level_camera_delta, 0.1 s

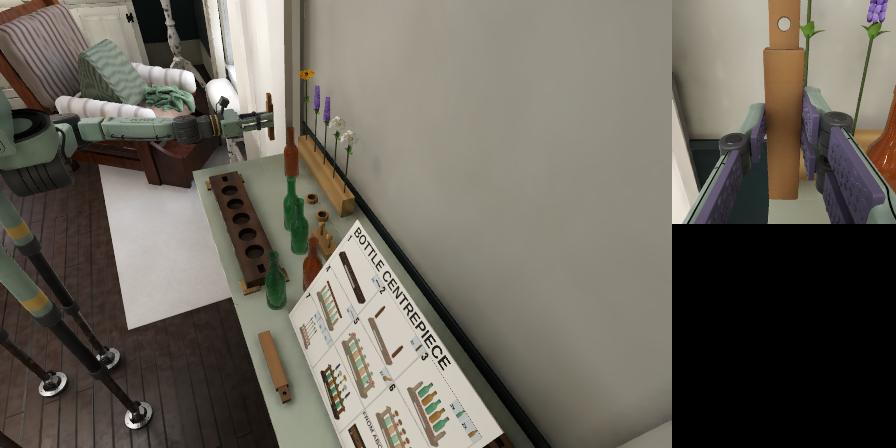R -184 620 1103, 91 1 41, 41 0 -91, 25. Base. Camera 781, 4 70 71, 100 -6 0

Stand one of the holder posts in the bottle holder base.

R499499499500500500490 B451481500
